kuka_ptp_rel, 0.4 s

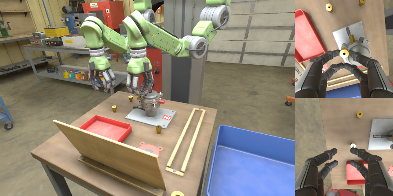R joints 3 -12 45 86 106 163 13, 452 -216 946, 0 0 -100, 0 100 0, 32, tips 18 -24 146, 18 24 147, -18 24 146, -18 -24 146. L joints -30 4 34 81 105 165 113, 453 -14 956, 0 0 -100, -93 36 0, 17, tips 19 17 146, 18 -16 146, -18 -6 143, -18 6 143. Torso joints 788. Base. Camera 975 296 1251, -78 -42 -47, -45 89 -5

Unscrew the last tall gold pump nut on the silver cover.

R: PTP_REL {A1 -0.02, A2 -0.10, A3 0.08, A4 0.06, A5 -0.04, A6 0.03, A7 -0.01}
R: GRIP(32.3)
L: PTP_REL {A1 -0.52, A2 -0.59, A3 5.44, A4 -7.11, A5 8.04, A6 -8.79, A7 -34.56}
L: GRIP(23.4)
L: SET_thumb({thumb_x 0.0, thumb_y 5.0, thumb_z 1.1})
L: SET_index({index_x 0.0, index_y -5.3, index_z 1.2})
L: SET_middle({middle_x 0.0, middle_y -3.8, middle_z 0.9})
L: SET_ring({ring_x 0.0, ring_y 3.8, ring_z 0.9})
